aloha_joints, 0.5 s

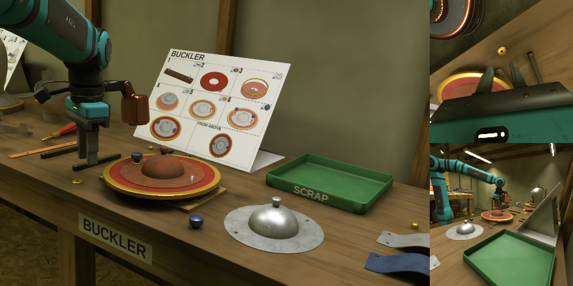R joints -53 -9 115 0 74 51, 360 391 58, 0 0 -100, -3 100 0, 35. Camera 58 -403 342, 61 74 -28, 79 -61 7
[-0.917, -0.161, 2.000, 0.002, 1.298, 0.886, 0.32]

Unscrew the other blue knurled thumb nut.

[-0.805, -0.124, 1.886, 0.004, 1.380, 1.969, 0.32]
